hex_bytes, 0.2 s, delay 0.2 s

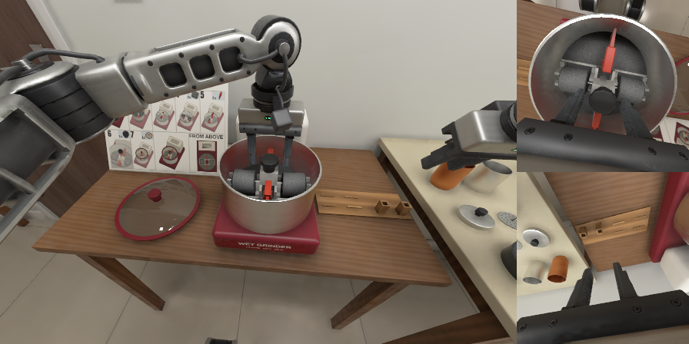R 330 216 265, 6 87 50, -99 2 10, 34. L 23 254 324, 0 100 0, -99 0 13, 58. Base. Head 4 42. Camera 447, 0 67 74, 100 0 0

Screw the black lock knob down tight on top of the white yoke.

800800800800800800B148027FE80181380F25D77F800800800800800
